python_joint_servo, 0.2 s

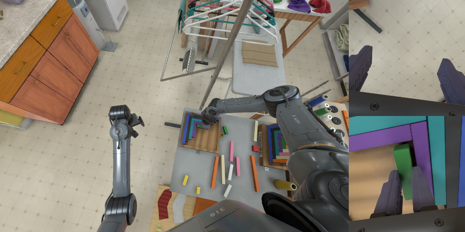R joints 56 43 -113 77 -40 -14 -113, 385 -323 940, 0 1 -100, 82 -57 -1, 18. L joints 16 -5 -18 87 3 -103 16, 502 99 1129, 0 0 -100, 0 100 0, 94. Torso joints 757. Base. Camera 211 -23 1864, 33 -15 -93, -41 -91 0
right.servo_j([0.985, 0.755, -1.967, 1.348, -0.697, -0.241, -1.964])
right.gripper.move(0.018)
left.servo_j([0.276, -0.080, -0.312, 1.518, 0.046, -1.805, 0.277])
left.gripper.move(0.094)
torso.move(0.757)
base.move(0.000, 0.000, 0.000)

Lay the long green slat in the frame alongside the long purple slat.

right.servo_j([0.965, 0.729, -1.970, 1.302, -0.676, -0.231, -1.974])
right.gripper.move(0.000)
